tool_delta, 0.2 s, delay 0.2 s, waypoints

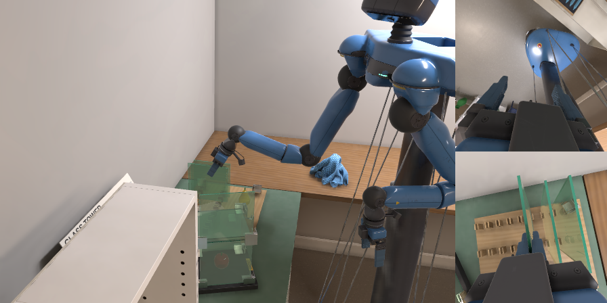R -57 883 1781, -48 87 10, 21 0 98, 9. L 510 922 1254, 12 99 2, -14 0 99, 94. Base. Camera 1060, 1 40 92, 100 -2 0

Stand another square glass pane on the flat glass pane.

R553407445521499459491 L500500500500500500500 B500500500
